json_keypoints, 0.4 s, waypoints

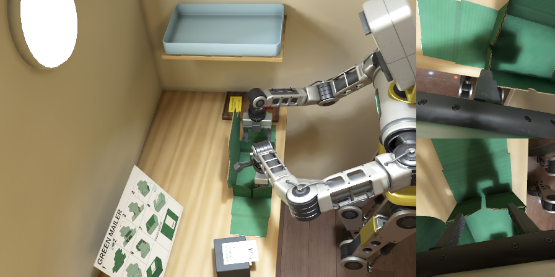R 489 -160 87, 0 9 -100, -100 1 0, 79. L 452 73 104, 1 -6 -100, -2 -100 6, 0. Base. Camera 374 1007 1421, 18 -65 -74, -98 -15 -11
{"right": {"points": [489.5, -171.2, 206.8, 538.8, -160.4, 87.1, 439.7, -159.7, 87.4]}, "left": {"points": [451.2, 81.0, 223.6, 452.1, 63.2, 104.5, 452.5, 83.2, 103.2]}, "base": [0.0, 0.0, 0.000]}

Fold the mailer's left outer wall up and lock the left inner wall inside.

{"right": {"points": [486.8, -170.9, 188.2, 535.4, -161.2, 68.0, 435.4, -160.1, 69.3]}, "left": {"points": [484.8, 164.6, 213.6, 491.5, 153.4, 93.9, 491.7, 173.4, 93.7]}, "base": [0.2, 0.0, 0.000]}
